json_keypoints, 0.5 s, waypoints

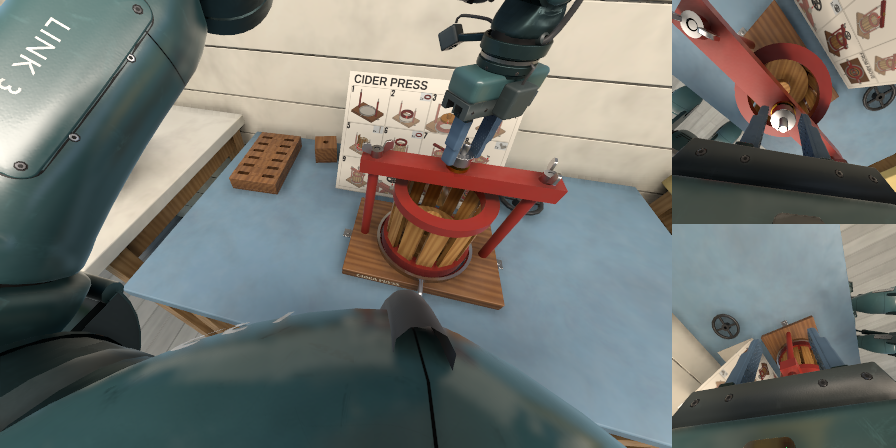R 441 -357 1036, 0 1 -100, -98 19 0, 64. L 478 -94 990, 1 0 -100, 59 -81 0, 42. Base. Head 14 51. Camera 103 19 1220, 61 16 -77, 25 -97 0
{"right": {"points": [440.9, -358.5, 1156.4, 481.8, -365.1, 1036.2, 399.3, -349.3, 1036.6]}, "left": {"points": [477.2, -94.7, 1110.3, 496.5, -119.5, 990.4, 460.2, -69.2, 990.2]}, "base": [0.0, 0.0, 0.000], "head": [0.249, 0.885]}

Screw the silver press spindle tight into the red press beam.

{"right": {"points": [439.8, -358.2, 1156.5, 481.8, -365.3, 1036.7, 399.3, -349.2, 1036.3]}, "left": {"points": [477.5, -94.7, 1110.2, 483.4, -102.9, 990.2, 473.6, -85.5, 990.2]}, "base": [-0.1, 0.1, 0.000], "head": [0.232, 0.885]}
